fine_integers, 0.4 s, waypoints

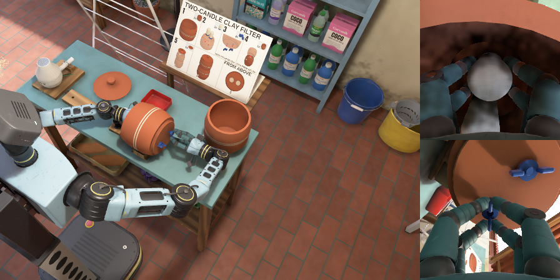R 522 -207 930, -1 100 0, -67 0 74, 0, tips 18 -6 130, 19 8 130, -19 6 130, -19 -8 130. L 520 -102 931, 29 -96 -5, 14 -1 99, 33, tips 19 24 130, 19 -25 131, -19 -25 131, -19 24 130. Base. Camera -137 -693 2194, 48 23 -85, 52 -85 6
52182,-20726,92996,-6953,17975,17983,0,1843,-617,12950,1857,795,12972,-1857,614,13028,-1857,-780,12983,52049,-10215,93150,15872,3408,1232,3303,1907,2426,13013,1857,-2496,13066,-1857,-2497,13062,-1857,2450,13040,0,0,0

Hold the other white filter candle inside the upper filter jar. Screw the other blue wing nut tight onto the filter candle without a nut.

52174,-21096,93072,-1918,21409,21306,0,1844,1810,11332,1857,-3071,9757,-1857,-3307,9587,-1857,3104,9604,52006,-10335,93183,15880,3398,1265,1844,1827,514,12402,1957,802,11567,-1757,702,11666,-1757,-652,11644,-8,25,4
